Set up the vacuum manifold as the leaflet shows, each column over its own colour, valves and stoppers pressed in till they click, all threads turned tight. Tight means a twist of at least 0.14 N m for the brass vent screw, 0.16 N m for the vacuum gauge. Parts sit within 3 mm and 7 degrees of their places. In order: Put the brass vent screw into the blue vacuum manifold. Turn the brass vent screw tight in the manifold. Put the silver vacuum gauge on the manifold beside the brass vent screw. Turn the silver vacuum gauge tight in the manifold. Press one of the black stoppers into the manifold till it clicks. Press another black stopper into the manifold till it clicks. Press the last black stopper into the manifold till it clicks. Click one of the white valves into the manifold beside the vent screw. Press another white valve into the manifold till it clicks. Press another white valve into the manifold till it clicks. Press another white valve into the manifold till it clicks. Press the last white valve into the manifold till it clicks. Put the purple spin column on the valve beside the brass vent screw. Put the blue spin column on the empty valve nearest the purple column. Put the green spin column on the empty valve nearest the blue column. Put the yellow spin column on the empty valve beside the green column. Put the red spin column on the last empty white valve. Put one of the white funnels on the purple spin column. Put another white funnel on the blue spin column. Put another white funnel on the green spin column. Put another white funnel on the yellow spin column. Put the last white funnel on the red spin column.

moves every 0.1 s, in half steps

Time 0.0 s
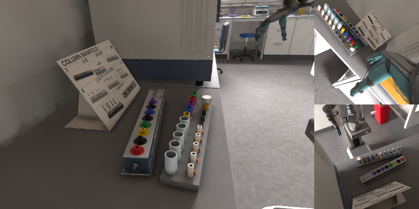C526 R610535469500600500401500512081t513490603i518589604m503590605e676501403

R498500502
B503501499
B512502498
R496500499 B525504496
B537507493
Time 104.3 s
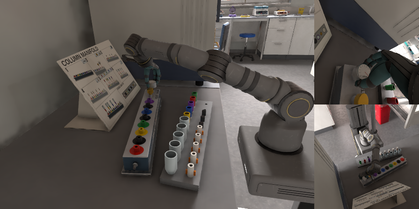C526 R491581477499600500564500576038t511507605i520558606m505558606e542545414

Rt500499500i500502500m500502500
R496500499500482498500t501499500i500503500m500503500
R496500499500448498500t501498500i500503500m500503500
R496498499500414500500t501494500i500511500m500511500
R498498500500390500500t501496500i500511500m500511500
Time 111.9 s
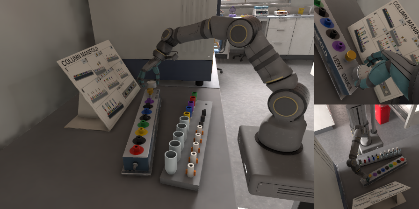C526 R488581476501600501404501472053t513506605i520572605m506571605e567524435

R504500501496400499500
R504502501498442500500
Rt499502500
hold
Rt500502500
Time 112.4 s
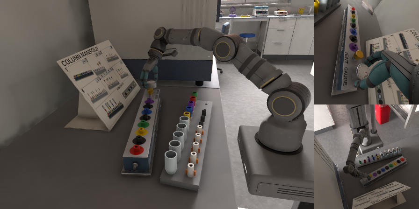C526 R488580476500600501432500426053t512506605i520572605m506571605e561537444

R502500500498500500500t500501500m500499500
Rt501500500i500495500m500495500
Rt500499500
Ri500495500m500495500
Ri500495500m500495500
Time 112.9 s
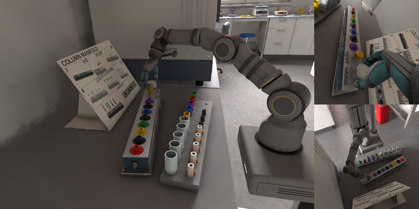C526 R488581476500600500432500426049t513506605i520568605m506567605e561538444

Ri500495500m500495500
Ri500495500m500495500
Ri500495500m500495500
Ri500494500m500495500
R498500502500522500500i500494500m500495500
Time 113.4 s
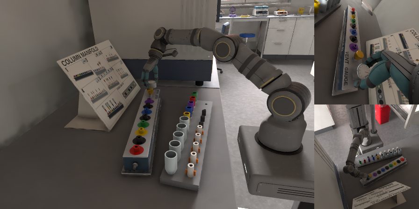C526 R488581476500600500432500426042t513506605i520561606m506560605e561538444

R497500504500558500500t500501500i500499500m500499500e528434455
R499500504500590500500t500507500i500497499m500497499
R501498506500606500500t501515499i499494498m499495498
R503498506500610500500t501520498i499491498m499492497
R501498506502610500500t503518498
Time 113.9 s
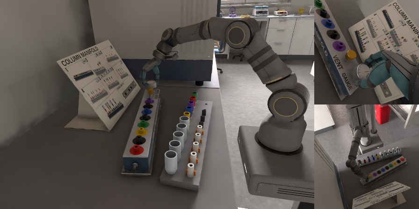C526 R488581476500600499403500478037t511509604i520558605m505558605e568522432

R501498504502610500500t503519497i498489497m500490496
R501498504502610500500i498488497m500489497
R501498504500598500500
R502498502500580500500
R502498502502566500500
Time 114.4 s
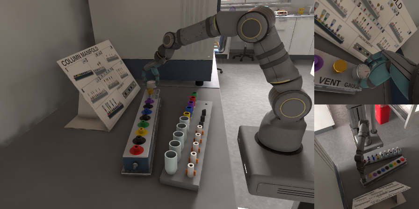C526 R488581477500600499412500547036t512509604i520558605m505557606e570516417

R502498500502558500500
R502498500502556498500
R502498500500554498500
R502498500500554498500
R502498500500554498500
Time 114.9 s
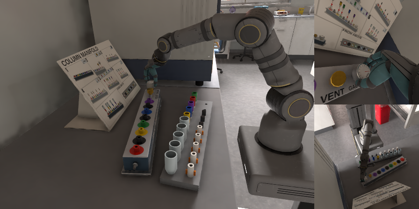C526 R489581478500600500443500582036t512509604i520558605m505557606e565517409

R502498500500556498500
R502498500500556498500
R502498500500548500500
R502498498500536500500
R500500500500488500500t508519498
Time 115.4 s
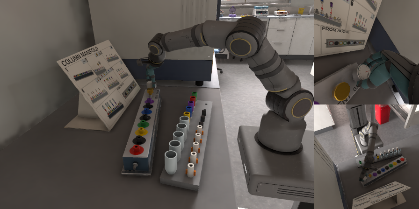C526 R489581478500600500477500597036t508509604i520557605m505557606e558523404

hold
hold
hold
hold
R500498498500512500500
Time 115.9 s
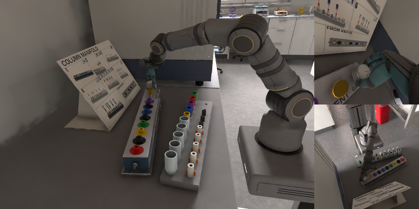C526 R489581478500600500467500594036t511509604i520557605m505557606e560521405

R500498498500524500500
R500498498500532500500
R500498498500534500500
R500498498500534500500t509520498
R500498498500534500500
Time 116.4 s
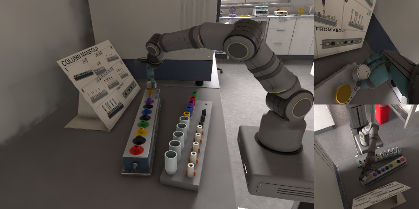C526 R489581478500600500484500599036t509509604i520557605m505557606e556524403

R500498498500524500500
hold
Rt511520497m499489495
hold
Rt513520497
Rt510515499i498492498m500492497
Rt503505500i499497499m500497499
R500498498498504500500t500499500i500501500m500501500
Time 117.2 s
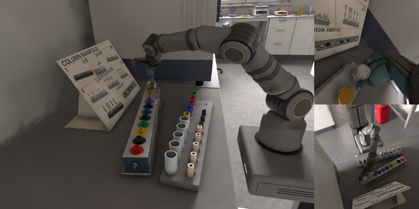C526 R489581478500600500496500600037t508509604i520558605m505558606e554526402

Rt500499500i500501500m500501500
Rt500498500i500501500m500501500
R500500500t500497500i500502500m500501500
Rt501495500i500507500m500506500
Rt503494500i499514499m500514499
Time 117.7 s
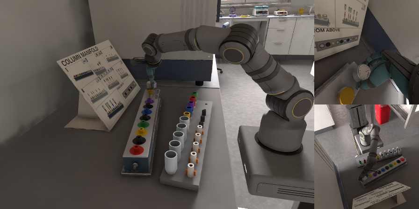C526 R489581477500600499497501600047t508505604i521564606m505563606e554527403

Rt504498500i499510499m500512499
Rt503502500i499505500m500506499
Rt502504500
hold
R500498502t501502500
hold
hold
R502500502
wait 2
